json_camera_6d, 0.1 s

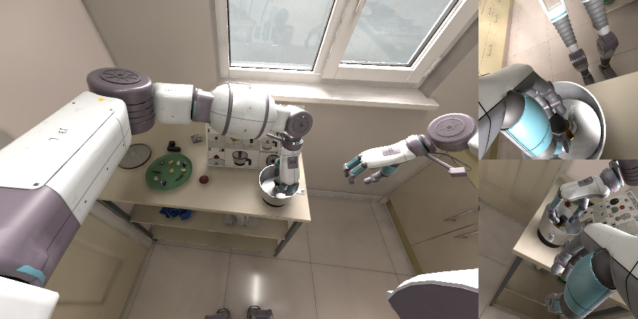R 429 69 634, 0 62 78, -98 -16 13, 33, tips 22 31 153, 34 84 154, 9 85 154. L 154 82 695, -5 41 91, -18 -90 39, 34, tips 21 -30 153, 34 -84 154, 9 -85 154. Base. Camera 1522, 0 -63 -78
{"right": {"position": [0.429, 0.069, 0.634], "rotation": [-0.203, 0.766, -0.610, -0.979, -0.160, 0.125], "gripper": 0.033, "thumb": [0.022, 0.031, 0.153], "index": [0.034, 0.084, 0.154], "middle": [0.009, 0.085, 0.154]}, "left": {"position": [0.154, 0.082, 0.695], "rotation": [-0.983, 0.139, -0.121, -0.176, -0.902, 0.395], "gripper": 0.034, "thumb": [0.021, -0.030, 0.153], "index": [0.034, -0.084, 0.154], "middle": [0.009, -0.085, 0.154]}, "base": [0.000, 0.000, 0.000]}

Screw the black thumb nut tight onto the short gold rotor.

{"right": {"position": [0.429, 0.069, 0.634], "rotation": [-0.203, 0.766, -0.610, -0.979, -0.159, 0.126], "gripper": 0.033, "thumb": [0.022, 0.031, 0.153], "index": [0.034, 0.084, 0.154], "middle": [0.009, 0.085, 0.154]}, "left": {"position": [0.154, 0.083, 0.695], "rotation": [-0.795, 0.473, -0.380, -0.587, -0.758, 0.283], "gripper": 0.035, "thumb": [0.021, -0.030, 0.153], "index": [0.034, -0.085, 0.154], "middle": [0.009, -0.086, 0.154]}, "base": [0.000, 0.000, 0.000]}
